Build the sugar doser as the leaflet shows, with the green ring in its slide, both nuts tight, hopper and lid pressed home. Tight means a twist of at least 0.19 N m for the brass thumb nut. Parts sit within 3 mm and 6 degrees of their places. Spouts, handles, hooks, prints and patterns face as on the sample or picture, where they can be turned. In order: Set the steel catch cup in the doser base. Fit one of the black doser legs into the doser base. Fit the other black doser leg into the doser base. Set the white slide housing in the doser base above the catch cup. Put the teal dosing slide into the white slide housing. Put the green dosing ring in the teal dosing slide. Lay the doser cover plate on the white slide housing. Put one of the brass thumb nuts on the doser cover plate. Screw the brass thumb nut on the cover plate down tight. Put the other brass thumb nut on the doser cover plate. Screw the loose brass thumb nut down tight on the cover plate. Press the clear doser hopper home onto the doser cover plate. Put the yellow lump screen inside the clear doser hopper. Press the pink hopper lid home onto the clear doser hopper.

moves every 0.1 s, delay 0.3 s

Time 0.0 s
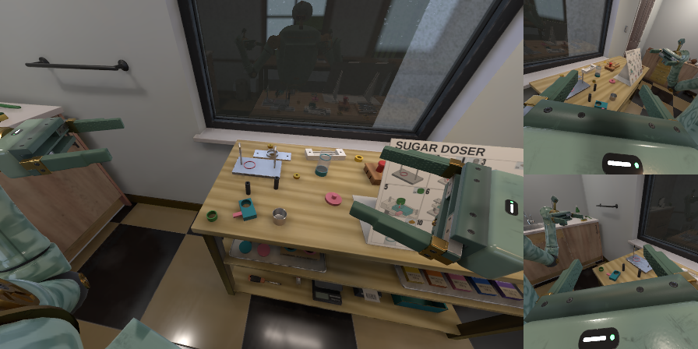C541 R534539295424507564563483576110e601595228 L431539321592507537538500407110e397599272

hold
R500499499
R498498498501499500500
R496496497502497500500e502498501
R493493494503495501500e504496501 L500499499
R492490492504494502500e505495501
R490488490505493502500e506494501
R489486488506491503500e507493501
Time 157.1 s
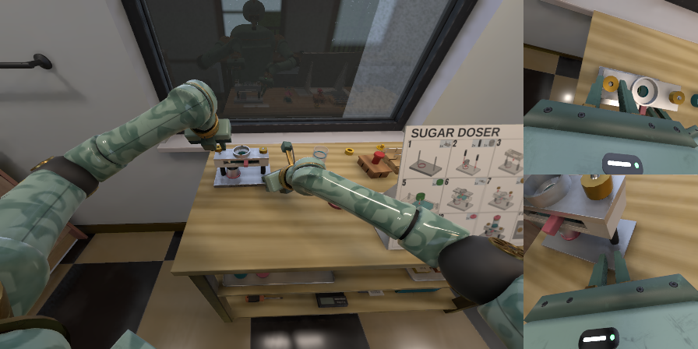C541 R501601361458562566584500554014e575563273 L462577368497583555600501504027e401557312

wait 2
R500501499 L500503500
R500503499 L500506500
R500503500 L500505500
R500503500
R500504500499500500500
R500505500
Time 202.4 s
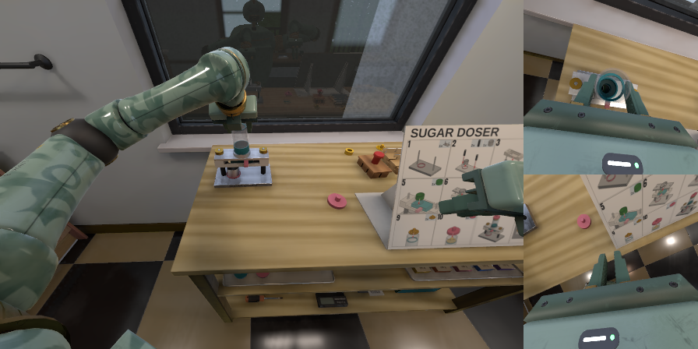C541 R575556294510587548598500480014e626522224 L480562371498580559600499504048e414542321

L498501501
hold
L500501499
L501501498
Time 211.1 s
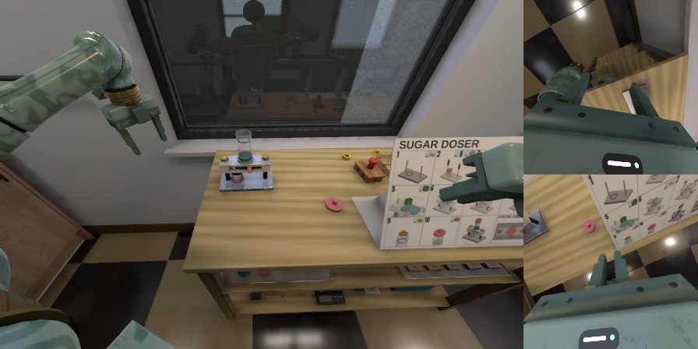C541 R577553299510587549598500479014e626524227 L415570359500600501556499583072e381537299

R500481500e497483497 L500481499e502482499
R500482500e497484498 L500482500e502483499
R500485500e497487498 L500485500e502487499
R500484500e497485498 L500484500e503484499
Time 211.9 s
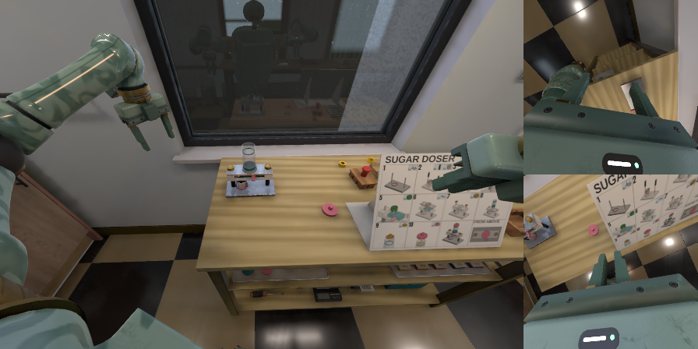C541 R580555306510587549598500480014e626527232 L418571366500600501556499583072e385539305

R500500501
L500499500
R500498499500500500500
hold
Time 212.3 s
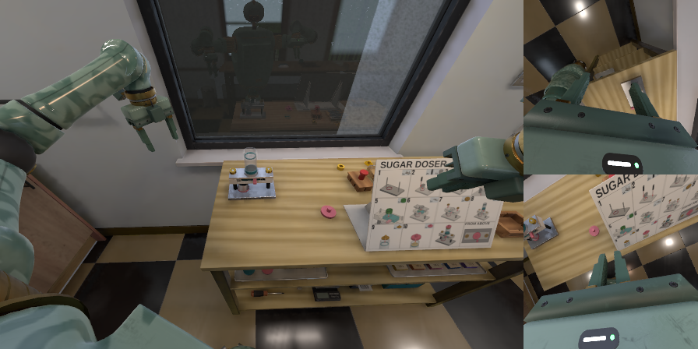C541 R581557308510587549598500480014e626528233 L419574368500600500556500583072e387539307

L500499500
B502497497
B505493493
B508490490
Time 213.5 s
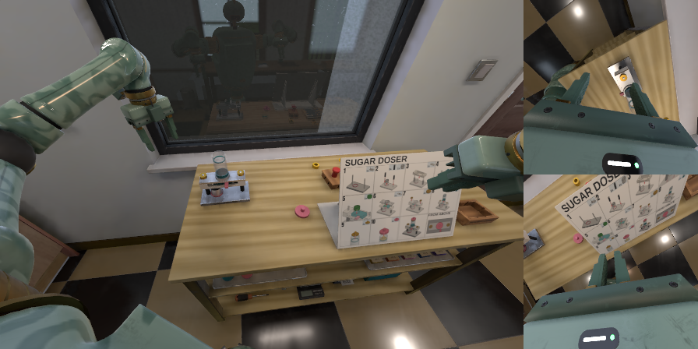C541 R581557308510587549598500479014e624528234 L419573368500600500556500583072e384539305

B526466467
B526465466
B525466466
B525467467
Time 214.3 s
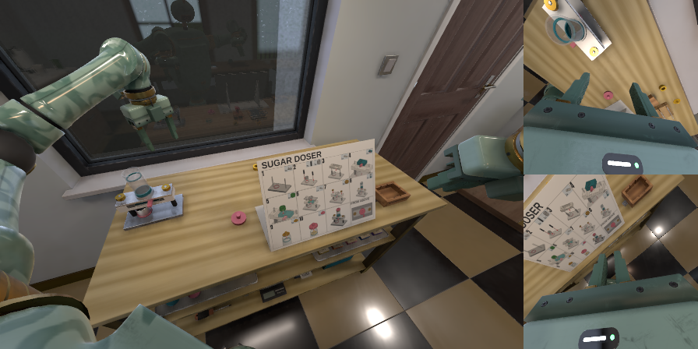C541 R581557308510587549598500480014e624528234 L419573368500600500556500583072e384539305

B518476477
B516480480
B513484483
B511487487
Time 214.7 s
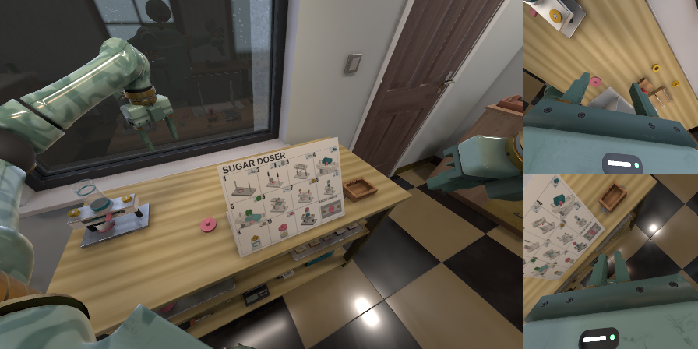C541 R581557308510587549598500480014e624528234 L419573368500600500556500583072e384539305

B508490491
B504495495
hold
B502499498
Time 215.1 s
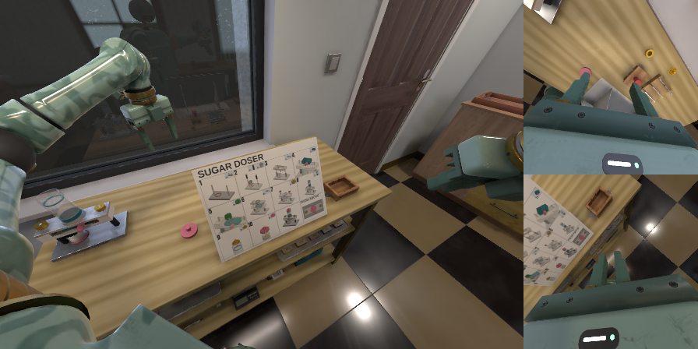C541 R581557308510587549598500480014e625528233 L419573368500600500556500583072e386539306

B504498496
B507497494
B509495492
B512494490
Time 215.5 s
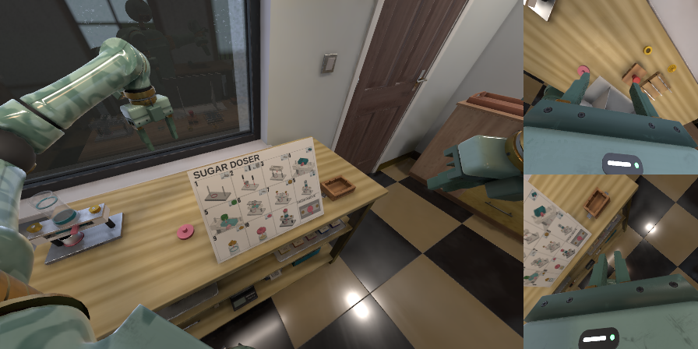C541 R581556308511587549598500480014e626528233 L419573369500600500556500583072e387539307

B514493488
B516492486
B518490485
B519489483
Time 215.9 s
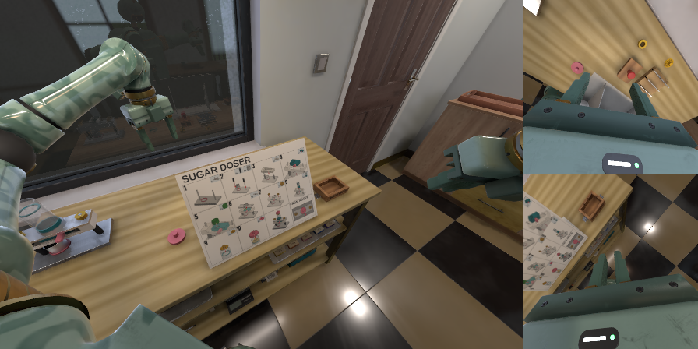C541 R581557308510587549598500480014e625528233 L419573369500600500556500583072e386539306

B521489481
B523488480
B524487479
B526486478
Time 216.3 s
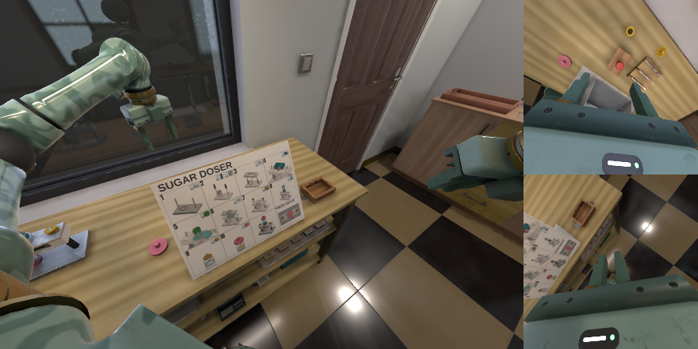C541 R581557308510587549598500480014e625528233 L419573368500600500556500583072e385539305

B527486477
B527486476
B527485476
B528485476
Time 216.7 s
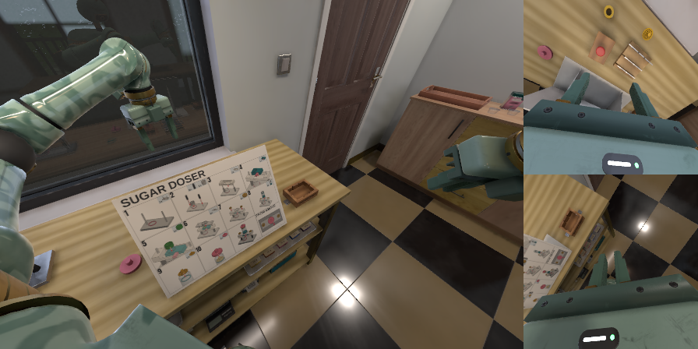C541 R581557308510587549598500480014e625528233 L419573368500600500556500583072e385539305

B528485476
B528485475
B527486476
B527486477
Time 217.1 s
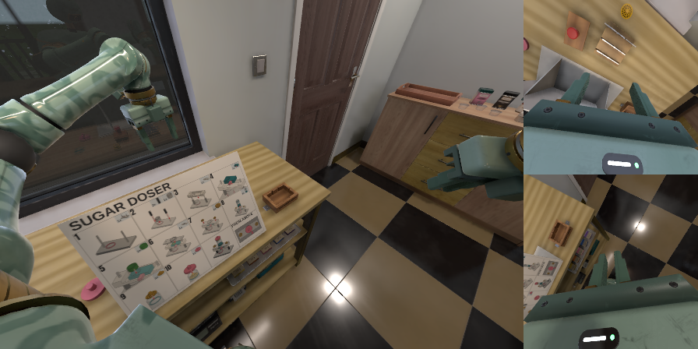C541 R581557308510587549598500480014e624528233 L419573369500600500556500583072e385539305

B526486478
B525486478
B524487479
B522488481
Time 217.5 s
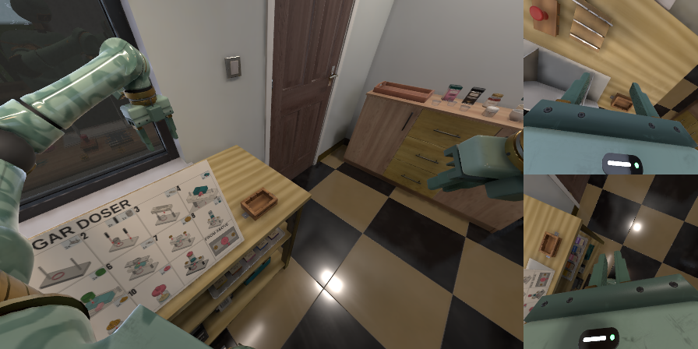C541 R581557308510587549598500480014e625528233 L419573368500600500556500583072e385539305

B520489482
B519490483
B517491485
B515492487
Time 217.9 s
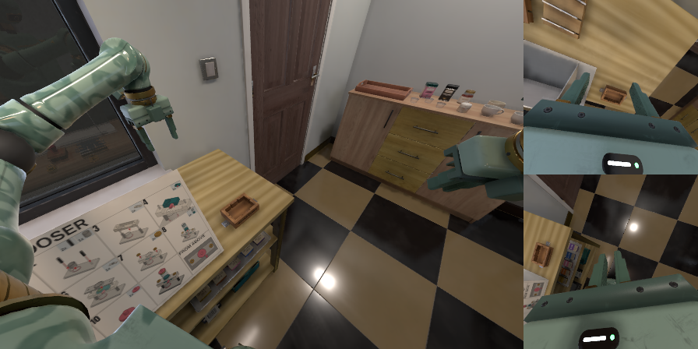C541 R581557308510587549598500480014e625528233 L419573368500600500556500583072e385539305

B513494489
B511495491
B508496493
B505497495
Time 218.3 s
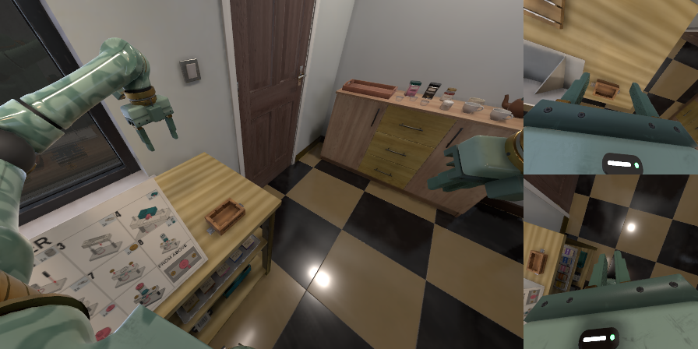C541 R581557308510587549598500480014e625528233 L419573368500600500556500583072e386539306

B503498497
hold
hold
L490505497500498500466
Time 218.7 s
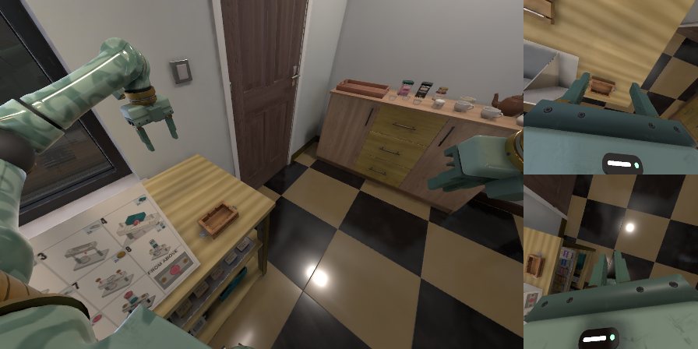C541 R581557308510587549598500480014e626528233 L419573368500600500556500583072e387539306

L480511493500495500500
L469516489500493500500
L461520487500492500500
L456522486500491500500
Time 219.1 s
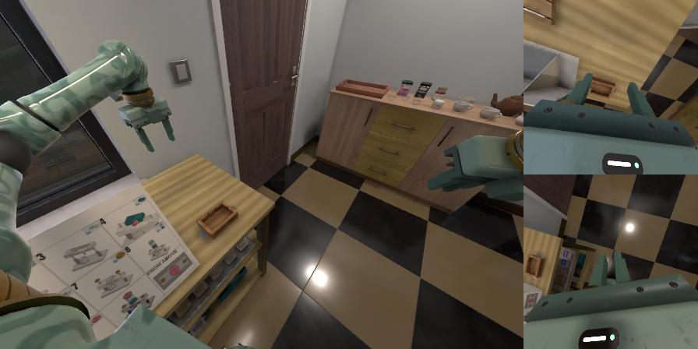C541 R581557308510587549598500480014e626528233 L416575368500600500554500584048e386539306

L455523486500490500500
L454523486500489500500
L454523486500489500500
L454524485500490500500
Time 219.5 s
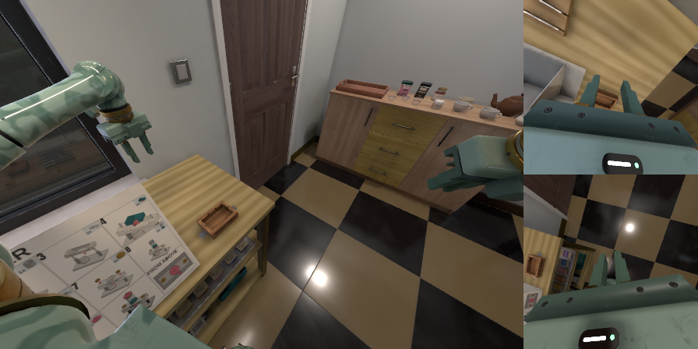C541 R581557308510587549598500480014e626528233 L399584362500600500543500590038e377540296

L454524485501490500500
L454523485501490500500
L453523485500490501500
L454524486500490501500
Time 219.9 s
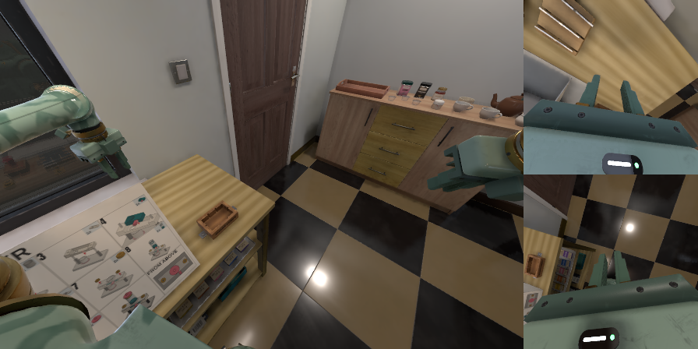C541 R581557308510587549598500480014e626528233 L379595355501600500528500596038e371538285

L454524485500489500500
L454524485500489500500
L454524485500490500500
L457526486500490500500
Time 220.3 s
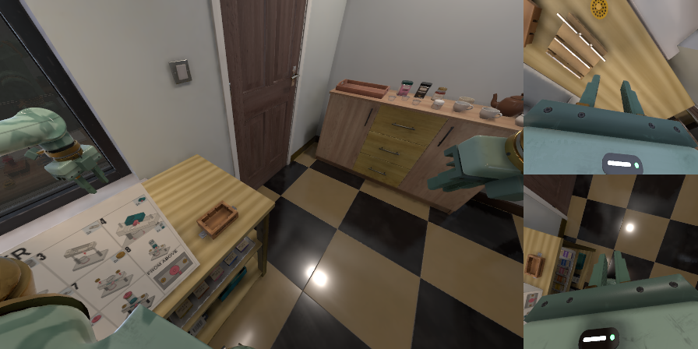C541 R581557308510587549598500480014e626528233 L359605349500600500513500599038e368536278

L460527488500490501500
L470525491500492501500
L480521493500494500500
L490512497
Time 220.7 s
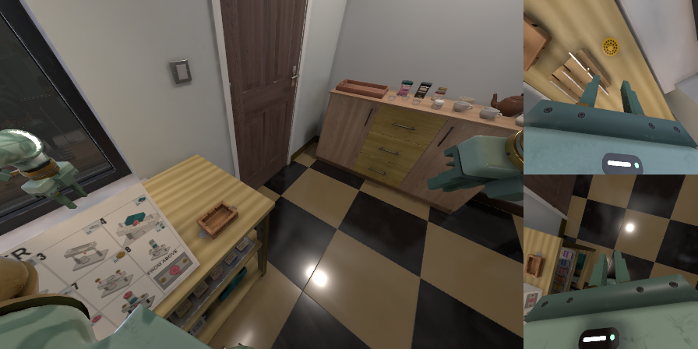C541 R581557308510587549598500480014e626528233 L339617342501600500497500600038e368538280

hold
hold
hold
hold
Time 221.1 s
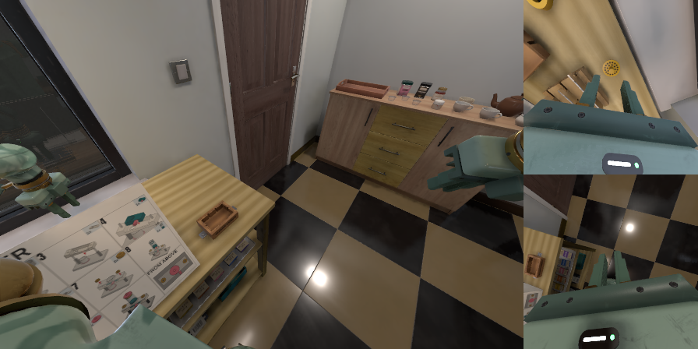C541 R581557308510587549598500480014e626528233 L332624340501600500490500599038e371543285

hold
L501500500
hold
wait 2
L500509500
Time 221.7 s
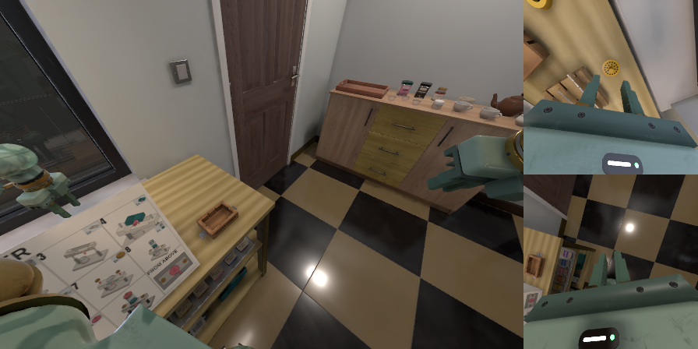C541 R581557308510587549598500480014e626528233 L332624340501600500490500599038e371543285

L500520500501499501500
L500527500
L500528500
L500524500
L499519500
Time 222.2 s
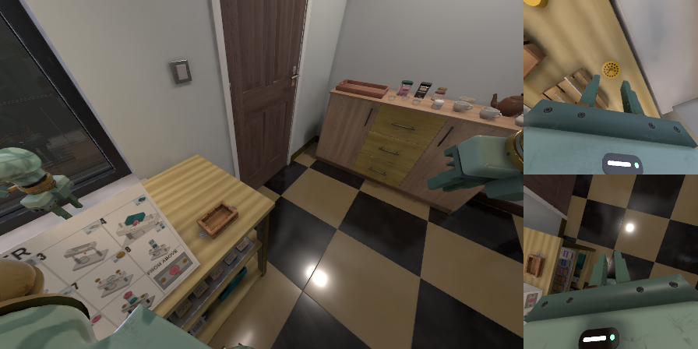C541 R581557308510587549598500480014e626528233 L332628340500600500489500599038e372545286

L499510500
L500503500
hold
hold
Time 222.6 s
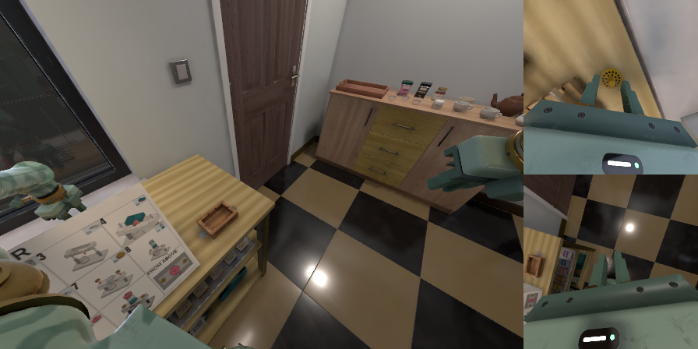C541 R581557308510587549598500480014e626528233 L332639340500600500489500599038e376553291

L500500499500500500462
hold
hold
L500499500
hold
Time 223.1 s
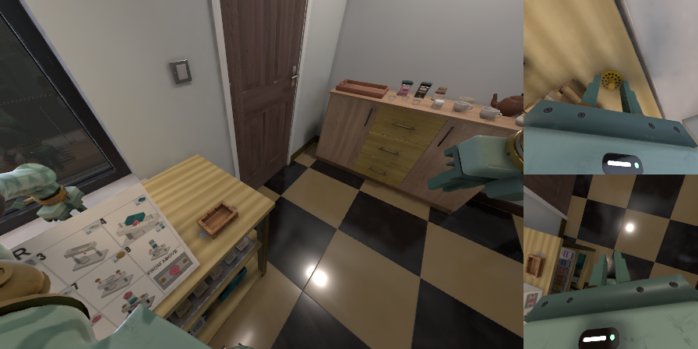C541 R581557308510587549598500480014e626528233 L332640340500600501489499599020e376554291

hold
hold
L501489500
L503478500
L508468501
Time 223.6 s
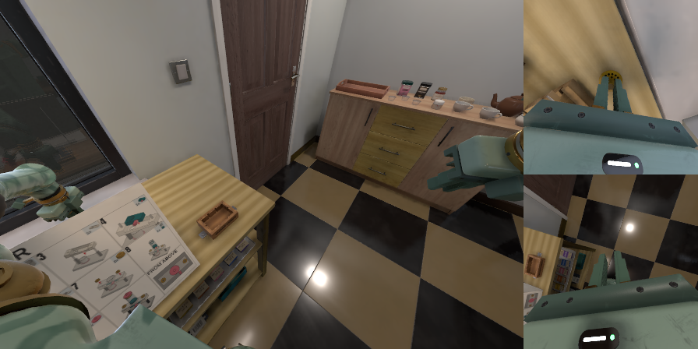C541 R581557308510587549598500480014e626528233 L332640340500600500489499599010e376554291

L515464503
L522459505
L526457506
Re499500500 L527457506e493487483
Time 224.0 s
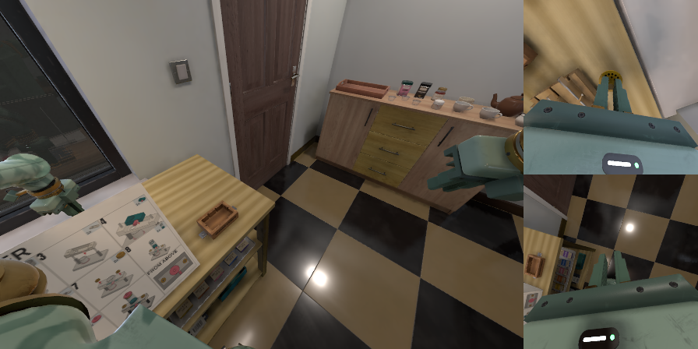C541 R581557308510587549598500480014e626528233 L334630341499600501489499599010e372546287

L527457506e494493487
L528457507
L528456506
L528457506499501499500
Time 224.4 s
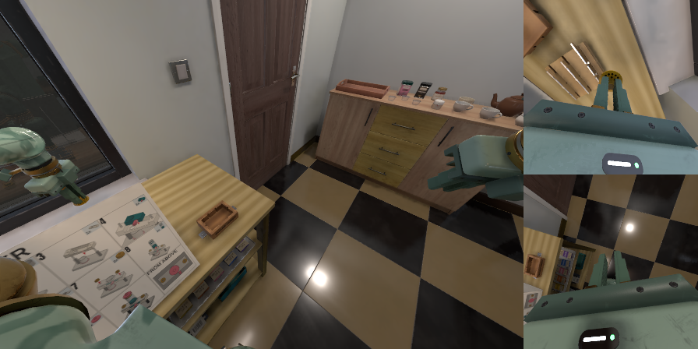C541 R581556308510587549598500479014e626527233 L345611343499600501489499599010e367536277

L528457506
L529457506
L528458506499500499500
L527459506
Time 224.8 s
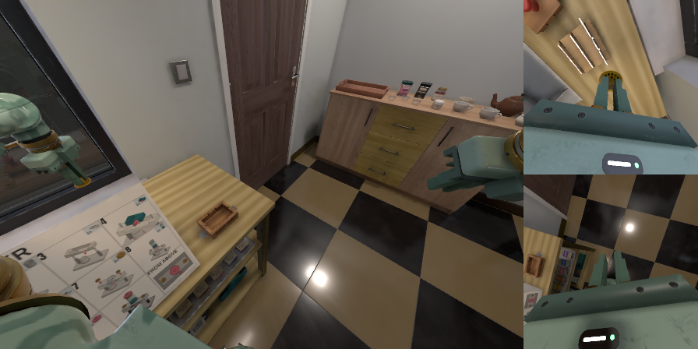C541 R581557308510587549598500479014e626528233 L357592347499600501489499599010e366534274

L526461506
L522469505
L516478504
L509488502
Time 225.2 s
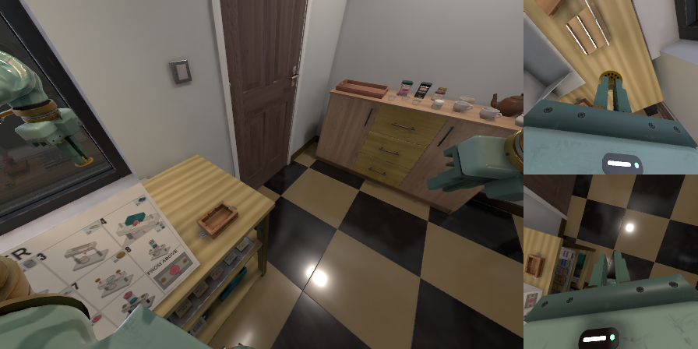C541 R581557308510587549598500479014e626528233 L369574350499600501489499599010e368534278

hold
hold
hold
hold
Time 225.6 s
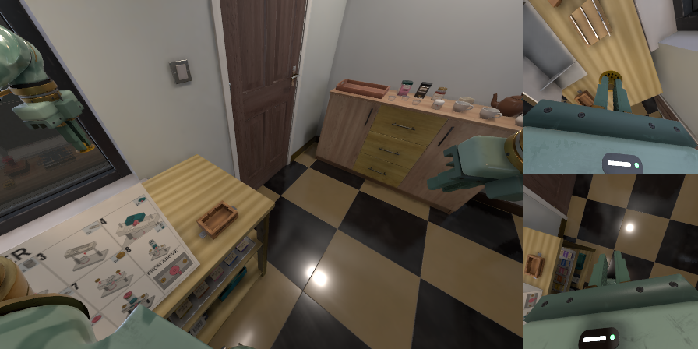C541 R581557308510587549598500480014e626528233 L374565351499600501489499599010e370535283

hold
B495502506
B487506516
L498499498 B477510528
B469513538
B462516547
